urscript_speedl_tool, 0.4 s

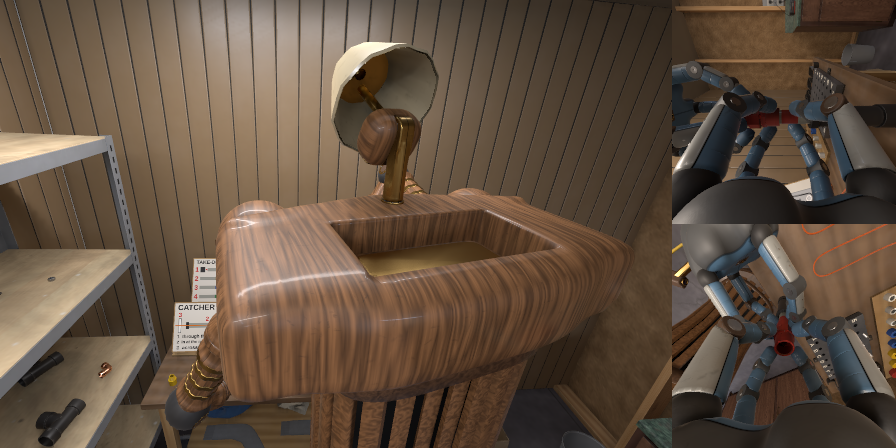R 73 892 930, 1 100 0, 94 -1 33, 37, tips 0 -28 179, 29 0 178, 0 29 179, -28 0 179. L 63 957 930, 100 0 7, 5 71 -70, 34, tips 0 24 177, 28 1 178, 0 -30 178, -23 -1 178. Base. Camera 1127, 2 39 92, 100 -5 0

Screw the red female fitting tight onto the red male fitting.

speedl(in_tool([0.001, 0.000, -0.001, 0.00, 0.00, 0.00]), a=5) # right
rq_move(213) # right
set_thumb([0.000, 0.011, 0.000]) # right
set_index([-0.008, 0.000, 0.000]) # right
set_middle([-0.001, -0.013, -0.001]) # right
set_ring([0.013, 0.000, 0.000]) # right
speedl(in_tool([0.000, 0.000, 0.000, 0.00, 0.00, 0.00]), a=5) # left
rq_move(230) # left
set_thumb([0.000, 0.000, 0.000]) # left
set_index([0.000, 0.000, 0.000]) # left
set_middle([0.000, 0.000, 0.000]) # left
set_ring([0.000, 0.000, 0.000]) # left
set_base([0.000, 0.000, 0.000])
